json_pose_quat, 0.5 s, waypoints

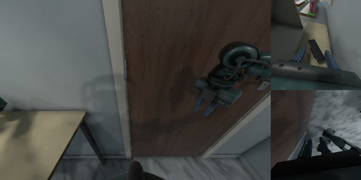R 362 -258 163, 1 0 -100, -86 -52 -1, 25. L 423 831 48, 2 88 -47, 100 -3 0, 62. Base. Head 0 35. Camera 117 0 431, 82 0 -57, 0 -100 0
{"right": {"position": [0.362, -0.258, 0.163], "rotation": [0.004, -0.871, 0.491, -0.003], "gripper": 0.025}, "left": {"position": [0.423, 0.831, 0.048], "rotation": [0.360, -0.615, -0.597, -0.368], "gripper": 0.062}, "base": [0.000, 0.000, 0.000], "head": [0.001, 0.610]}

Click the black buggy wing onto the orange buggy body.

{"left": {"position": [0.425, 0.857, 0.034], "rotation": [0.359, -0.615, -0.595, -0.373]}, "head": [0.004, 0.610]}
